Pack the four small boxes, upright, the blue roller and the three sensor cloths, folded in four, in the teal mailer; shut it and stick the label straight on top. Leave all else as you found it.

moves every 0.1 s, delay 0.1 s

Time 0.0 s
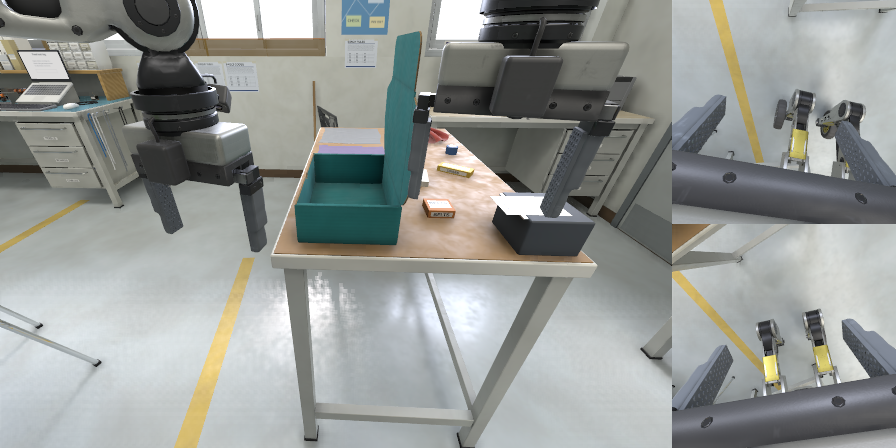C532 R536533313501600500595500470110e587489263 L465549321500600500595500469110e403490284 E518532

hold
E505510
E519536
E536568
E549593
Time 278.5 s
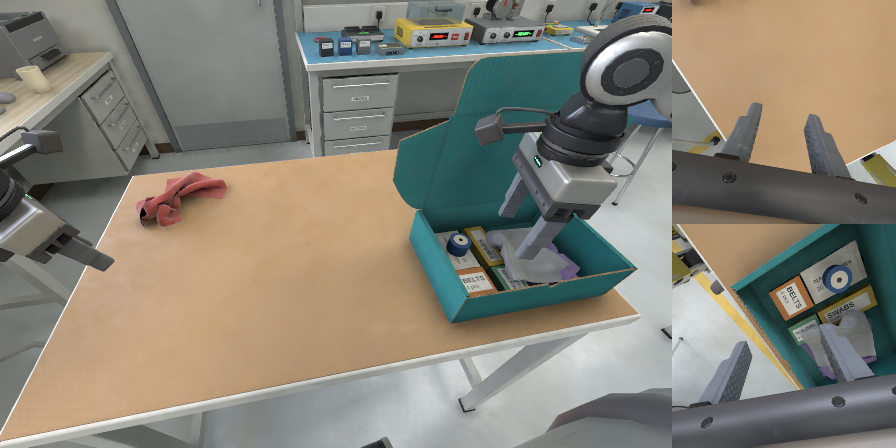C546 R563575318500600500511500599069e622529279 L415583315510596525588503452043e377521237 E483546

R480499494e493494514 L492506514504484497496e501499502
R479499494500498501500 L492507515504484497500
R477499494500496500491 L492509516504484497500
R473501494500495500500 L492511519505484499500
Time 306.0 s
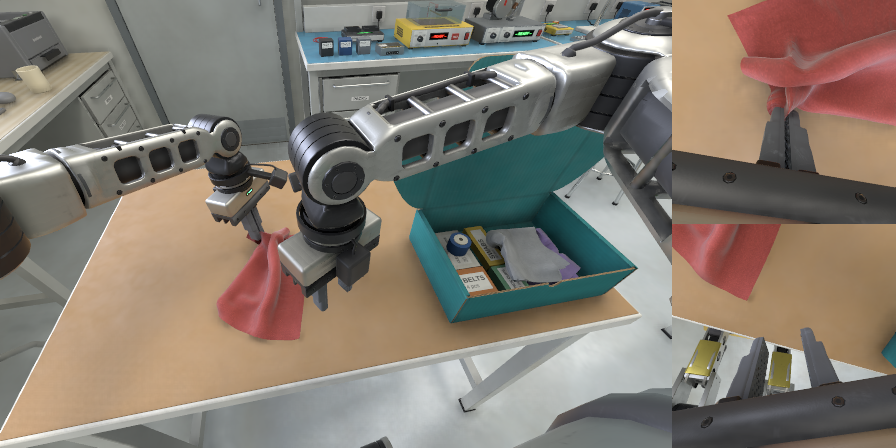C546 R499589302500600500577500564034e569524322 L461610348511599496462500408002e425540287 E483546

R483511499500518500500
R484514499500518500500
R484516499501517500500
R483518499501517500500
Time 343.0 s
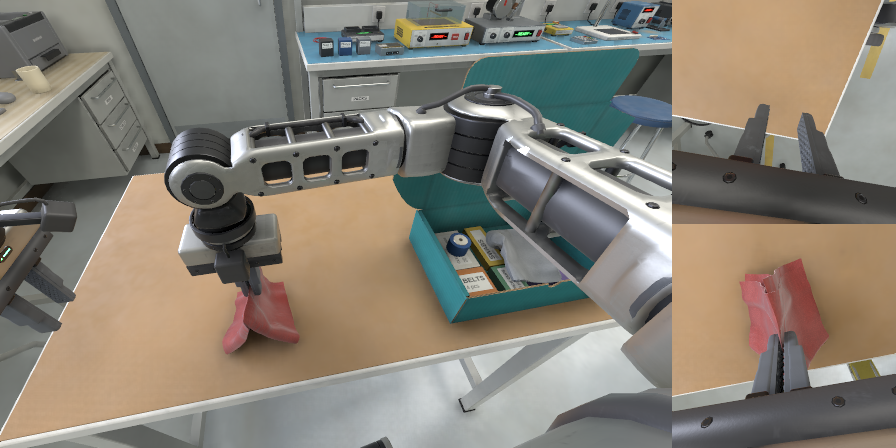C546 R470593308500600500598500518004e540540322 L412587294500600500518500402030e375522233 E483546

R507469503e505483502
R518473506e518484504
R530477511e530487504
R535477512e535489502
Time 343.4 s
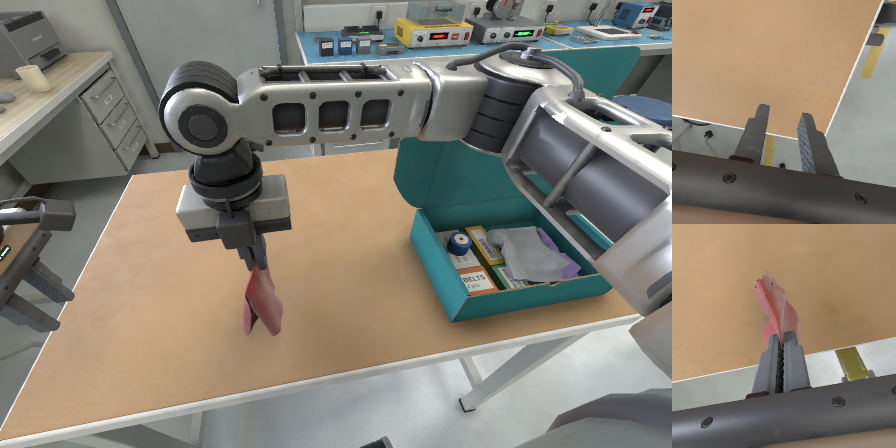C546 R476580311500600500598500518004e545531324 L412586294500600500518500402030e376522233 E483546

R536478512500499500500e535490500
R535479512
R536479512
R538485511
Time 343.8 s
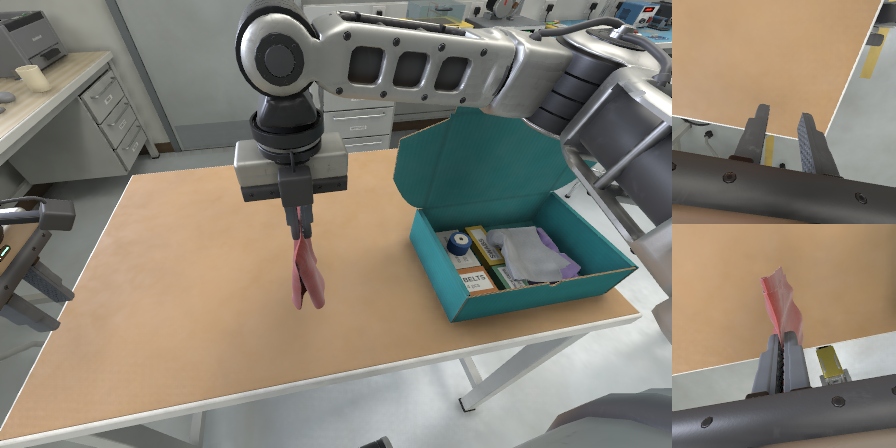C546 R490571315500600500598500519004e561527324 L412586294500600500518500402030e376522232 E483546

R540491510
R542494510
R542494510
R541494510
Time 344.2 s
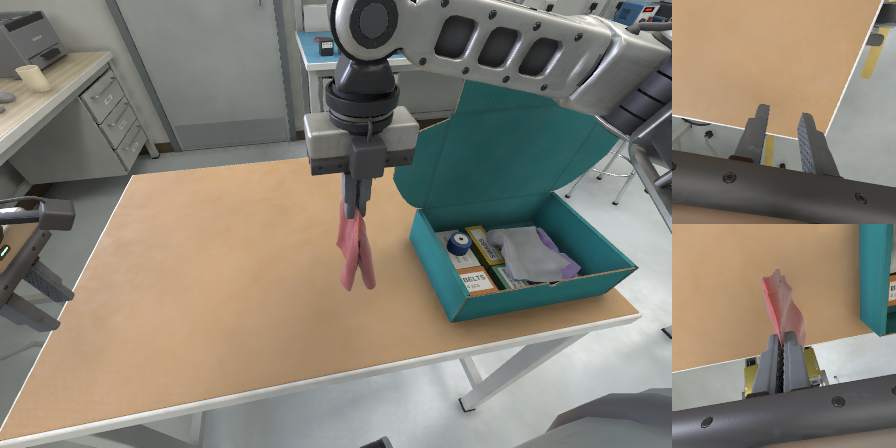C546 R510566321500600500598500519004e578526320 L412586294500600500518500402030e375522232 E483546

R541494510
R541494509
R542494509e535498477
R542496509
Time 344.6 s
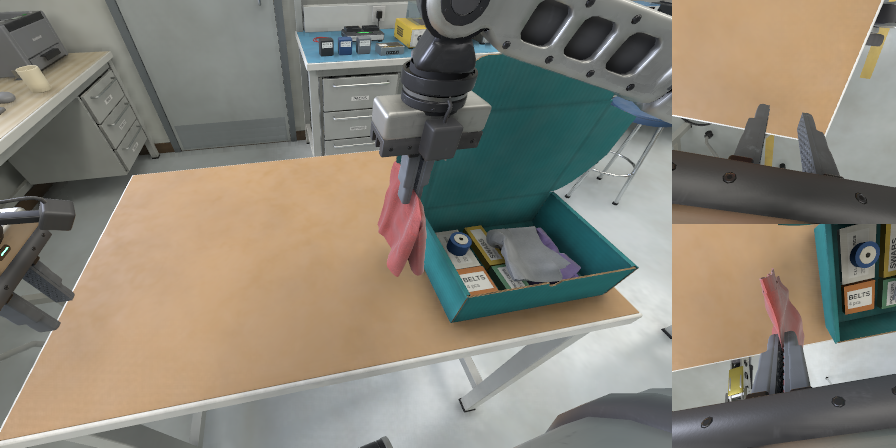C546 R528563325500600500598500519004e595527312 L412586294500600500518500402030e375522232 E483546

R542499509500500500500
R542501509
R543500509
R543500508
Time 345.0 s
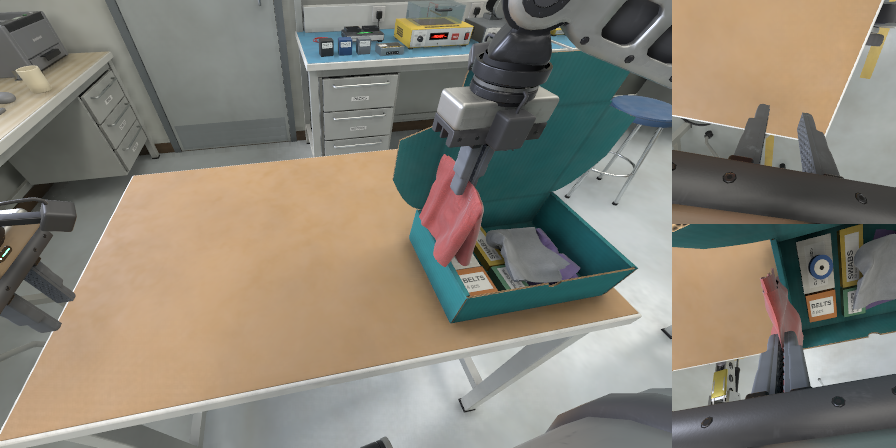C546 R545563329500600500598500519004e608528300 L412586294500600500518500402030e375522233 E483546

R542500508
R542500509
R542500508
R543500508
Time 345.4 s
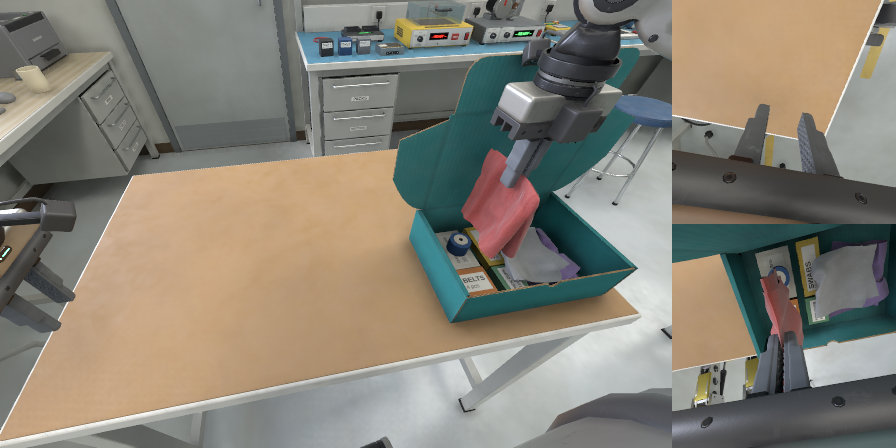C546 R564563332500600500598500519004e617529289 L412586294500600500518500402030e375522233 E483546

R543500509
R542500508500500498500
R542501508501500497500
R543501508
